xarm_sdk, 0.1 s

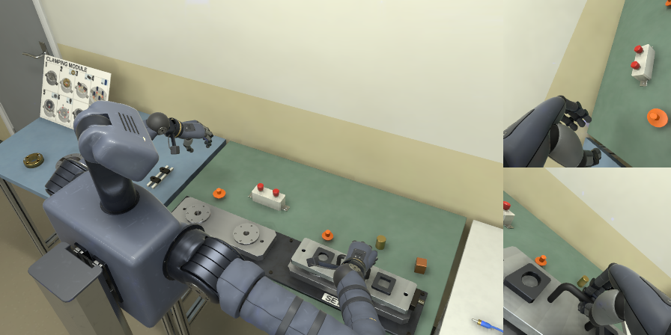R 497 -359 971, 33 7 -94, 93 17 34, 0, tips 16 40 124, 21 53 126, 4 50 124, -12 52 121, -28 49 109. L 586 312 1053, 27 21 -94, -83 54 -11, 44, tips 15 -17 125, 21 -77 126, 4 -77 126, -13 -77 122, -28 -79 109. Camera -286 -642 2078, 58 47 -67, 59 -80 -6
right.set_servo_cartesian([496.9, -358.8, 971.1, 160.3, -0.2, 100.5])
right.set_gripper_position(0)
right.move_thumb(15.6, 39.9, 124.2)
right.move_index(20.7, 52.9, 126.1)
right.move_middle(3.6, 50.2, 123.6)
right.move_ring(-11.9, 52.2, 121.3)
right.move_little(-27.7, 48.5, 108.7)
left.set_servo_cartesian([585.9, 311.5, 1052.8, -173.1, 18.7, -120.9])
left.set_gripper_position(393)
left.move_thumb(14.5, -17.3, 124.5)
left.move_index(21.3, -76.6, 125.9)
left.move_middle(4.4, -76.9, 125.7)
left.move_ring(-12.6, -77.0, 121.8)
left.move_little(-28.0, -79.0, 109.2)

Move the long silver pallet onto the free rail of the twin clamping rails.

right.set_servo_cartesian([494.8, -357.1, 1001.0, 159.8, 0.1, 100.5])
right.move_thumb(20.7, 78.1, 102.9)
right.move_index(19.0, 29.4, 114.7)
right.move_middle(5.1, 44.9, 120.3)
right.move_ring(-11.8, 48.7, 119.5)
right.move_little(-27.0, 48.1, 108.5)
left.set_servo_cartesian([583.1, 313.8, 1053.4, -172.9, 18.7, -120.8])
left.set_gripper_position(395)
left.move_thumb(14.8, -17.9, 124.5)
left.move_index(21.3, -76.8, 125.9)
left.move_middle(4.5, -76.9, 125.7)
left.move_ring(-12.6, -76.7, 121.9)
left.move_little(-27.9, -79.2, 109.1)
